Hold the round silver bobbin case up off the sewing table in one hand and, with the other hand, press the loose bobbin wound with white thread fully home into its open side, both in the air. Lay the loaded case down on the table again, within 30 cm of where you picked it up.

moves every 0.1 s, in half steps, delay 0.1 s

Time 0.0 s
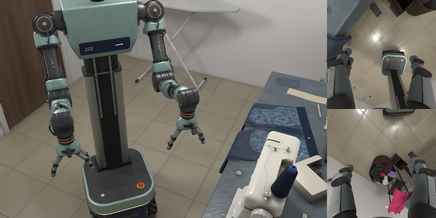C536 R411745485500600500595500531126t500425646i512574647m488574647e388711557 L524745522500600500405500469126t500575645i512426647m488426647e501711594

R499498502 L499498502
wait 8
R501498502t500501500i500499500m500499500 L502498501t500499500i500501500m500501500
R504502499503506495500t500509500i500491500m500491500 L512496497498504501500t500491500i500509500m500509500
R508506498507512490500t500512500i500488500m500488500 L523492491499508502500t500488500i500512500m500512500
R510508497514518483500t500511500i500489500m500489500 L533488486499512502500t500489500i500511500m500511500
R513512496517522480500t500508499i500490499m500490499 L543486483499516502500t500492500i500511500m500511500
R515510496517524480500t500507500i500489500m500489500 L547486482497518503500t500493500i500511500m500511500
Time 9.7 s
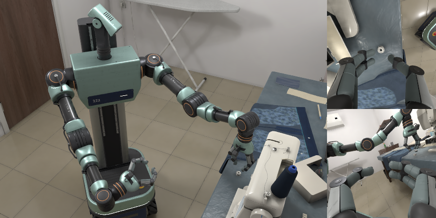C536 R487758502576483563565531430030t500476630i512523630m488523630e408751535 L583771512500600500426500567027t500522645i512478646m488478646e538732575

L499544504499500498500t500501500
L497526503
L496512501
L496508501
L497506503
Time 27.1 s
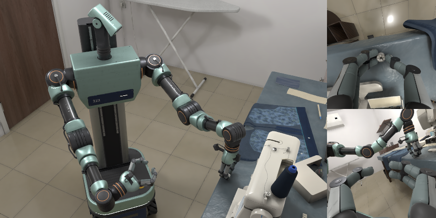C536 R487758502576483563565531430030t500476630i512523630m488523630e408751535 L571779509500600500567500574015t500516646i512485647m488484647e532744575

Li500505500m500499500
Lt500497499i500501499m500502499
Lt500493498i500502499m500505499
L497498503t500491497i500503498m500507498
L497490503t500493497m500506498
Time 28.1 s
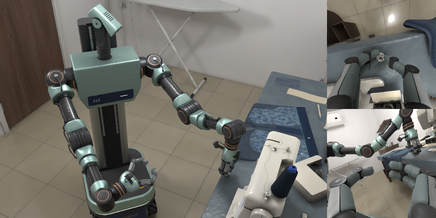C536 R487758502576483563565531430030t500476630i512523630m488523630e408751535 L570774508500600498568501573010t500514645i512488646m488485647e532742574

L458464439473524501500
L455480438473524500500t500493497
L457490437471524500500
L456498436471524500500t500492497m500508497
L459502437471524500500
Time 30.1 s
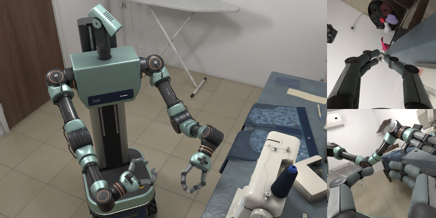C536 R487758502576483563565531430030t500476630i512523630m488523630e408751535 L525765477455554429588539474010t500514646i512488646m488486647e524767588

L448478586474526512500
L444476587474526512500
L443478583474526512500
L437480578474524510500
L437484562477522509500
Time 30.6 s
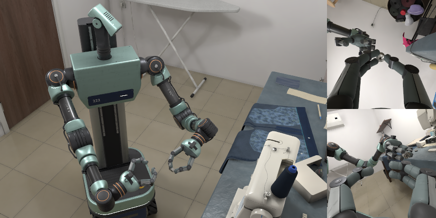C536 R487758502576483563565531430030t500476630i512523630m488523630e408751535 L510758501434530431575536444010t500514646i512488646m488486647e528777609

L437488543481518507500
L451494516489512505500
L465500500495506504500
L482498495
hold
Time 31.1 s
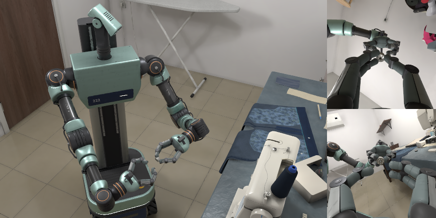C536 R487758502576483563565531430030t500476630i512523630m488523630e408751535 L496756510424517437565531430010t500514646i512488646m488486647e524782615

L498498501
hold
R499496504
R508492514
R515488525
R520488527
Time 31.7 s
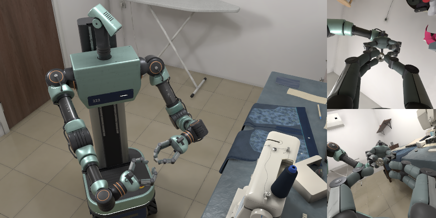C536 R488758503576483563565531430030t500476630i512523630m488523630e408752536 L495756509424517437564531430010t500514646i512488646m488486647e523783615

R517490522
R510494514500502500500
R507496509
hold
R502496506
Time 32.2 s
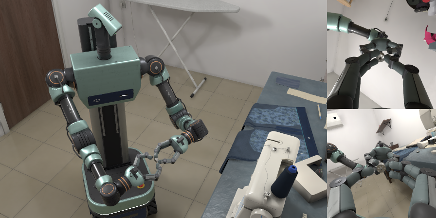C536 R492756507576483562564531430030t500476630i512523630m488523630e410758541 L495756509424517437564531430010t500514646i512488646m488486647e523783615

hold
L499498502
hold
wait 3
R497496503
R495494504
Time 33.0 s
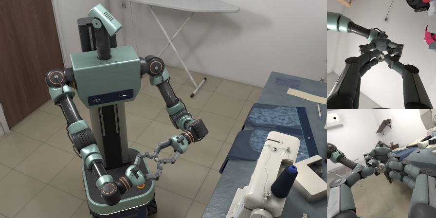C536 R493756508576483562564531430030t500476630i512523630m488523630e411758541 L495756509424517437564531430010t500514646i512488646m488486647e523783615

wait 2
Rm500499500
hold
Rt500505500i500495500m500495500
hold
Ri500495500m500495500
Rt500503500i500495500m500494500
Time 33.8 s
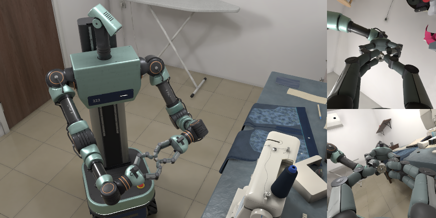C536 R492756508576483562564531430025t500479630i512520631m488522631e410758542 L495756510424517437564531430009t500513645i512488646m488486647e523783615

Ri500495500
Rt500503499i500495500m500494499 Lt500493497i500507498m500509497
Rt500503500i500495500m500495500
Rt500504500i500495500m500495500
Ri500495500m500498500
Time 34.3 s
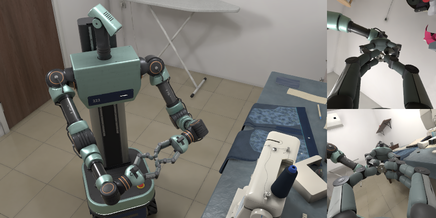C536 R492756508576483562564531430015t500482629i512513631m488515631e410758542 L496756510424517437564531430010t500514646i512489647m488486647e523783615

Rt500504500i500500499m500501500
Rt500504499i500501499
Rt500505500
hold
Rt500499500m500499500 Lt500491497i500505498m500506498
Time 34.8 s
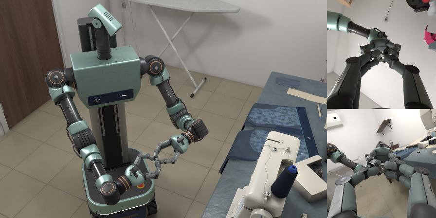C536 R492756508576483562564531430011t500487630i512514631m488516631e410758542 L496756510424517437564531430009t500515646i512490646m488488646e523783615

Rt500501498i500497498m500496498
Rt500503498i500495498m500495498
Rt500504498i500495498m500495498
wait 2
R496498501
hold
R496498501i500497498m500496498
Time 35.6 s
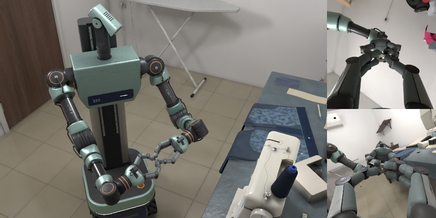C536 R492756508576483562564531430011t500486629i512513631m488515631e410758541 L495756510424517437564531430009t500515646i512490646m488487646e523783615

Rt500503498i500497499m500497499
hold
hold
R496498501
R496498499
hold
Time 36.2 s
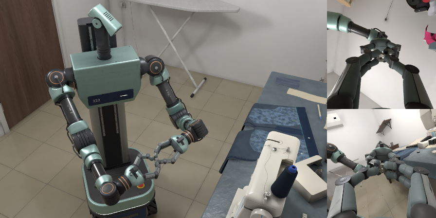C536 R492756507576483562564531430011t500486629i512513631m488515631e410758541 L495756510424517437564531430010t500515646i512489646m488487646e523783615

R496498501
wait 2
Lt500495498i500503499m500503499
Lt500501500i500501500m500501500
Lt500502500i500499500m500499500
Lt500503500i500497500m500497500
Lt500503500i500496500m500496500
Lt500507500i500490500m500492500
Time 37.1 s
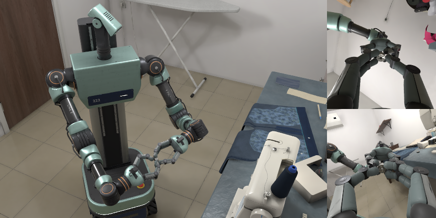C536 R492756507576483562564531430011t500486629i512513631m488515631e410758541 L495756509424517437564531430015t500517646i512487647m488484647e523783615

Lt500508500i500489500m500492500
Li500492500
hold
hold
L501496504t500500499
L507496509
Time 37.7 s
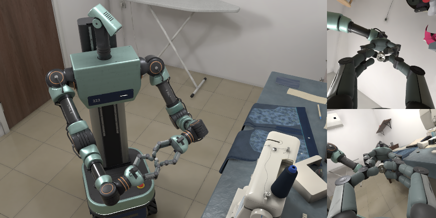C536 R492756507576483562564531430011t500486629i512513631m488515631e410758541 L495756510424517437564531430032t500526646i512477647m488476647e523783615

L517496514
L524494518501498498500
L544494523505496496500
L570494528510492497500
R493496498499502502500 L591496526515486494500
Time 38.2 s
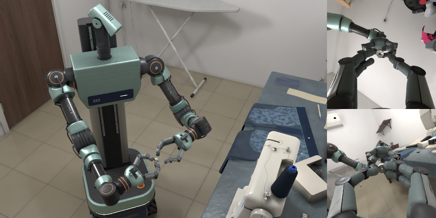C536 R492756507576483562564531430011t500486629i512513631m488515631e410758541 L502755513425519437566532432032t500525645i512476647m488476647e530780620

R487494489497504511500 L597498518521482492500
R476494480495510520500 L598502509524478491500
R467492472495514526500 L594504500524476491500
R461490467494516531500 L591506497524476489500
R461488465493516533500 L592506494526476488500
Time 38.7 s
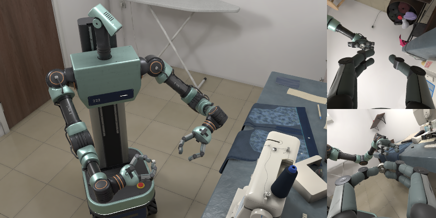C536 R488756503582495558555537425011t500486629i512513631m488515631e407761542 L527756516438536430578538450032t500525645i512476647m488476647e548766629

R463490467492516531500 L588504495526476488500
R465490466494516531500 L588502495526476488500
R463490465495516533500 L589498499528476488500
R463490467493516533500 L590494501528476488500
R463490467493516533500 L590492503526476488500
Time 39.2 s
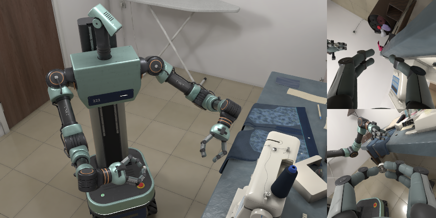C536 R480754494587521546533545417011t500486629i512513631m488515631e401762539 L550758515456556430589538475032t500525645i512476647m488476647e553758624

R463488467493516533500 L591490505526476488500
R465490466492516531500 L591488507526476488500
R465490466492514531500 L592484509528478488500
R468490468494514531500 L595482510528478488500
R471492473495512526500 L593482513528476488500
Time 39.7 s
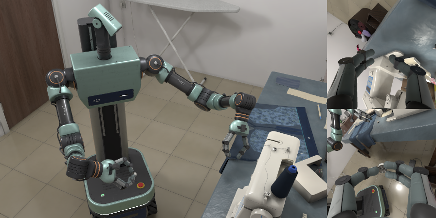C536 R469753483580552529504545411011t500486629i512513631m488515631e398756534 L578757516479577440595531506032t500525645i512476647m488476647e555750611

R478494481495510520500 L594488515527476486500
R483494486496508516500 L596494514527478486500
R490496493498504509500 L587510512524480489500
R495498497499502504500 L567528510520484490500
L541536507512490492500
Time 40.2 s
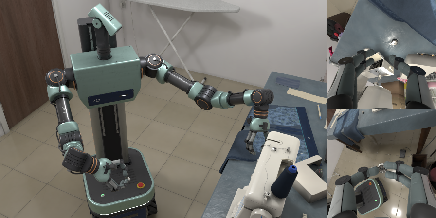C536 R464752478572566521489542410011t500486629i512513631m488515631e399752531 L602755520495590457594519529032t500526645i512476647m488476647e554736595

R499496502 L520534505507494494500
L507524502
hold
Ri500497497
hold
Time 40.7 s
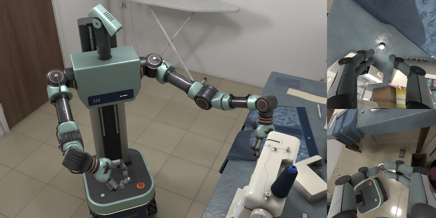C536 R464752478572566521488541410011t500486629i512513631m488515631e399752531 L610764521502593464592512537032t500526645i512476647m488476647e553734593

hold
Rt500503499i500497499m500497498
hold
L496496501
hold
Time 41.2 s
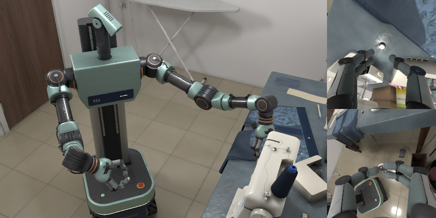C536 R464752478572566521488541410010t500486630i512512630m488514631e399752531 L610763521502593464592512537032t500526645i512476647m488476647e553734593

hold
L496498501
hold
L496500499i500501500m500501500
L499514490t500497499i500504499m500503499
L501532481t500498501i500501500m500502500
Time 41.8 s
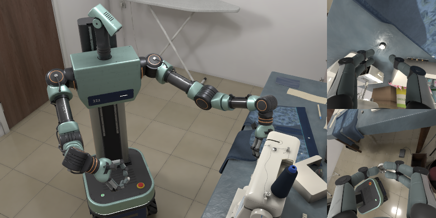C536 R464752478572566521488541410010t500486630i512512630m488514631e399752531 L610764520502593464592512537032t500525645i512477647m488476647e553734593

L500542479t500498499i500503499m500503499
L499544484t500500501i500499500m500500501
L499540490m500499500
L498534494500498500500m500499500
L498522499
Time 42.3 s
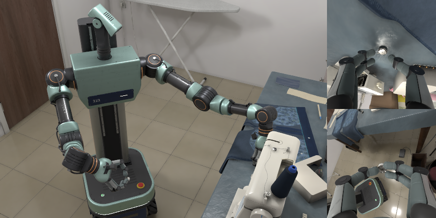C536 R464752478572566521488541410010t500486630i512512630m488514631e399752531 L611775516502593464592512537029t500524646i512478646m488478647e551733589

L496512501
L497506503
Rt500504498i500498500 L497502503
hold
hold
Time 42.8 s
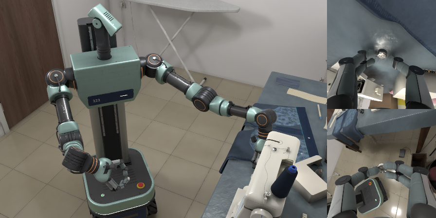C536 R464752478572566521488541410010t500486630i512512630m488514631e399752531 L611778515502593464592512537029t500524646i512478646m488477646e551734589

Lt500494500i500505500m500505500
hold
hold
Lt500494500i500505500m500505500
Lt500494500i500505500m500505500
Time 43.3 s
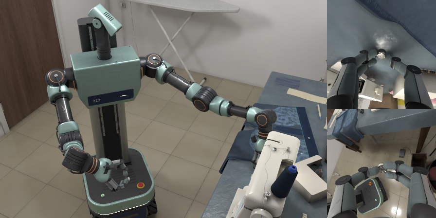C536 R464752478572566521488541410010t500486630i512512631m488514631e399752531 L611779515502593464592512537019t500519646i512482647m488482646e551734589

Lt500499500i500499500m500505500
Li500500499m500505500
Lt500501499i500500499m500505500
Lm500505500
Lm500505500
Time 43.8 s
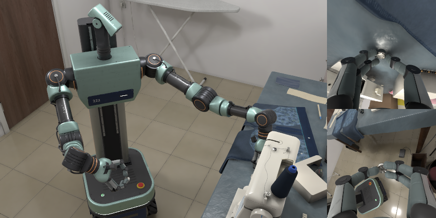C536 R464752478572566521488541410010t500486630i512512631m488514631e399752531 L611779515502593464592512537015t500517646i512481647m488489647e551734589

Lm500505500
Lm500506500
Lt500497499i500502500m500502499
Lt500493498i500505499m500503498
Lt500492497i500506498m500503497
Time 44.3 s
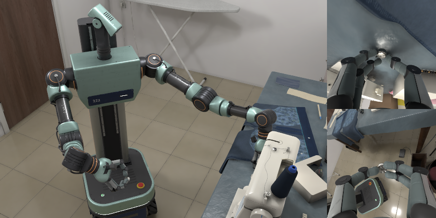C536 R464752478572566521488541410010t500486630i512512631m488514631e399752531 L611779515502593464592512537013t500517645i512482647m488493647e550734589

Lt500492498i500507498m500504498
Rt500504497m500498499 L496494501t500495499i500505499m500501500
L497490503t500496499
L488490503500498500500i500506498m500499500
L474492505499492498500t500495498i500508497m500501500
